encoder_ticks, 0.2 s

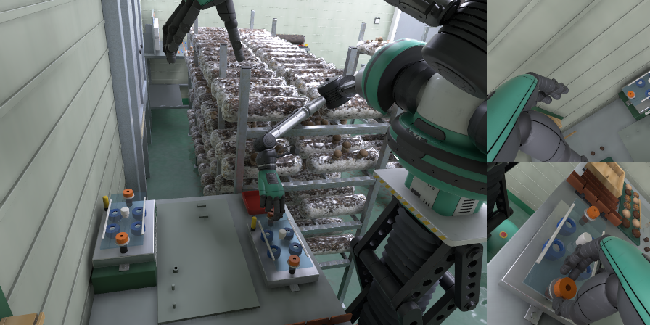R joints -3 68 -28 108 97 -58 -81, 290 -257 83, 1 1 -100, -4 100 1, 31, tips 16 24 125, 23 70 125, 7 70 126, -10 41 65, -21 39 59. L joints 121 5 -86 62 -97 90 -124, 532 -51 606, 0 0 -100, -100 0 0, 96, tips 15 12 123, 21 -106 124, 4 -106 125, -13 -107 122, -28 -104 102. Torso joints 449. Base. Camera 603 526 720, -22 -85 -48, -97 22 6
2017,2823,1733,3281,3153,1384,1125,31,16,24,125,23,70,125,7,70,126,-10,41,65,-21,39,59,3425,2110,1073,2748,943,3077,635,96,15,12,123,21,-106,124,4,-106,125,-13,-107,122,-28,-104,102,449,0,0,2048

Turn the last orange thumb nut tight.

2177,2723,1649,3195,3109,1118,895,31,15,24,125,23,70,125,7,70,126,-10,40,65,-21,40,59,3425,2111,1073,2749,943,3077,635,96,15,12,123,21,-106,124,4,-106,125,-13,-107,122,-28,-104,102,449,0,0,2048
